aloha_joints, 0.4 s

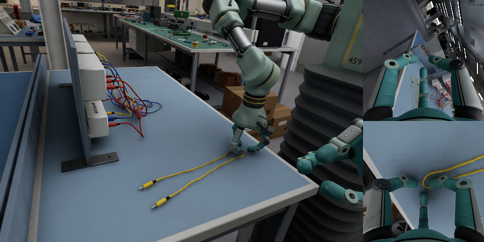R joints 100 22 -129 119 -117 64 -59, 392 -103 4, 0 0 -100, 76 -65 0, 25, tips 0 -21 133, 17 10 132, -18 10 133. L joints 90 52 -119 134 7 -91 -43, 569 205 214, 99 -14 -10, 10 -1 99, 27, tips 0 21 147, 19 -11 147, -18 -11 147. Torso joints 400. Base. Camera 838 326 384, -42 -79 -46, -90 43 8
[1.567, 0.913, -2.079, 2.336, 0.117, -1.590, -0.754, 0.19, 0.000, 0.021, 0.147, 0.019, -0.011, 0.147, -0.018, -0.011, 0.147, 1.748, 0.379, -2.255, 2.081, -2.046, 1.113, -1.036, 0.18, 0.000, -0.021, 0.133, 0.017, 0.010, 0.132, -0.018, 0.010, 0.133, 0.400, 0.000, 0.000, 0.000]

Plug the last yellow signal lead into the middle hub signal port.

[1.567, 0.913, -2.079, 2.337, 0.117, -1.590, -0.754, 0.19, 0.000, 0.021, 0.147, 0.019, -0.011, 0.147, -0.018, -0.011, 0.147, 1.773, 0.387, -2.246, 2.097, -2.024, 1.123, -1.046, 0.18, 0.000, -0.021, 0.132, 0.018, 0.011, 0.133, -0.018, 0.011, 0.133, 0.400, 0.000, 0.000, 0.000]
